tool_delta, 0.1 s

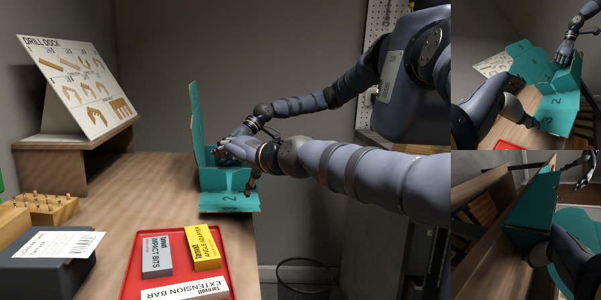R -4 335 1067, -72 69 10, -8 6 -99, 6, tips 12 36 124, 21 56 124, 4 57 124, -13 57 121, -28 59 109. L 26 247 701, -34 79 52, 43 62 -66, 93, tips 15 7 124, 21 -101 125, 4 -101 125, -13 -101 122, -28 -101 104. Base. Camera 339, 0 27 96, 100 0 0

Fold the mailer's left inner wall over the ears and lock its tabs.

R508500508500497500494t504514496i500495498m500498500r500498499l500500500 L499505510500500500503t500504499i500496499m500495500r500495500l500497498 B500500500
